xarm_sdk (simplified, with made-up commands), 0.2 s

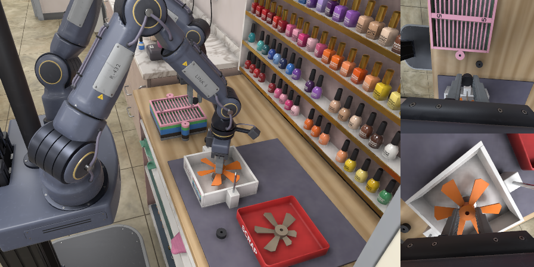R 465 -143 73, 0 0 -100, -50 -86 0, 31. L 457 73 181, 0 0 -100, 100 -1 0, 21. Base. Camera 141 -803 755, 29 74 -61, 94 -34 3
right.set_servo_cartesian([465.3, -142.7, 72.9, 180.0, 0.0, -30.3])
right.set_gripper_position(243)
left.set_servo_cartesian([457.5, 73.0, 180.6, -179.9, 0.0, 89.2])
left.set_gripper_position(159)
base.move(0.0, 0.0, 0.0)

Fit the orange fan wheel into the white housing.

right.set_servo_cartesian([465.4, -143.1, 65.3, 179.9, 0.0, -30.3])
right.set_gripper_position(2)
left.set_servo_cartesian([457.7, 72.9, 180.5, -179.8, 0.0, 89.2])
left.set_gripper_position(0)
